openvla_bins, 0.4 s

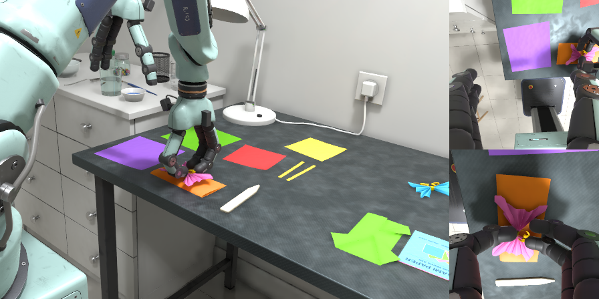R -76 51 1007, -5 92 38, 65 -26 72, 14, tips 0 -22 158, 15 17 160, -15 12 160. L -232 -185 1049, -6 92 38, 77 28 -57, 152, tips 0 92 177, 15 -91 178, -15 -91 178. Camera 1199, 5 -92 -38

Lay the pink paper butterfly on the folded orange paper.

128 133 130 128 128 128 19 128 128 128 128 128 128 128 128 128 128 128 128 128 128 128 255 128 128 128 128 128 128 128 128 128
